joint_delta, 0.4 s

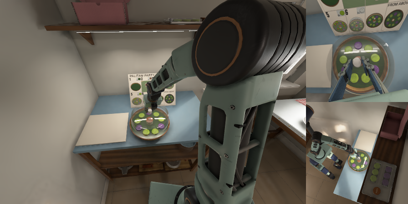R joints -18 18 9 118 -9 22 10, 501 223 154, 36 16 -92, 40 -92 -1, 33. Torso joints 369. Camera 3 145 673, 74 8 -66, 11 -99 0

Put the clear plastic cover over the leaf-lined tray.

R495522498510493467498490
